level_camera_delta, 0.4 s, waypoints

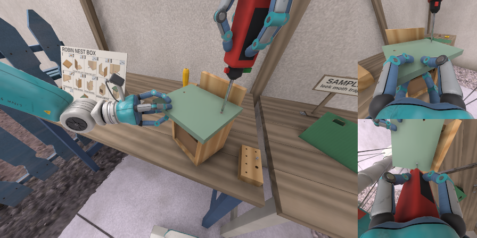R 110 42 236, -3 100 0, 99 3 10, 34, tips 0 -24 122, 22 0 122, 0 23 122, -26 0 122. L -30 197 264, 99 1 16, 12 -70 -70, 17, tips 0 18 122, 19 0 122, 0 -13 123, -13 0 122. Base. Head 12 42. Camera 1243, 0 67 74, 100 0 0

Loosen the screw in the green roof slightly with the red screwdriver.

R499498500500504500485t500539469i453500452m503452451r550500450 L500499499500500499485t500466472i454499445m500544439r543499441 B500500500
